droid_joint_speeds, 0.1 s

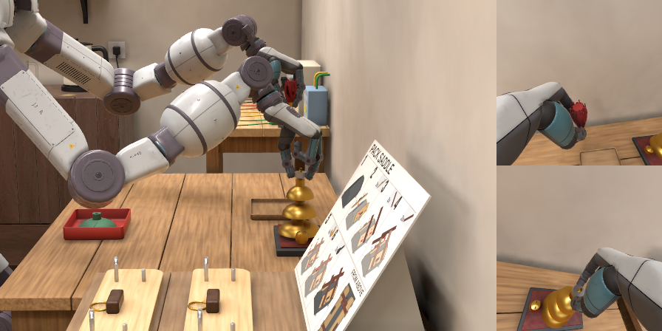R joints 59 14 -22 94 -2 -97 47, 830 -192 182, 0 2 -100, 86 -51 -1, 12, tips 22 36 153, 23 80 155, 9 55 79. L joints 71 31 -31 95 43 -76 46, 859 142 305, 5 -40 -91, -100 -9 -1, 0, tips 22 -44 152, 24 -74 154, 9 -56 78. Torso joints 466. Base. Camera 492 -1942 590, 12 97 -22, 99 -12 0

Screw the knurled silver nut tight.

[0.03, -0.09, 0.02, -0.08, -0.19, -0.15, 0.25, 0.90, 0.003, -0.011, 0.002, 0.000, 0.000, 0.000, 0.000, 0.000, 0.000, 0.01, -0.01, -0.01, 0.01, -0.02, -0.02, 0.02, 1.00, 0.000, 0.000, 0.000, 0.000, 0.000, 0.000, 0.000, 0.000, 0.000, 0.000, 0.000, 0.000, 0.00]
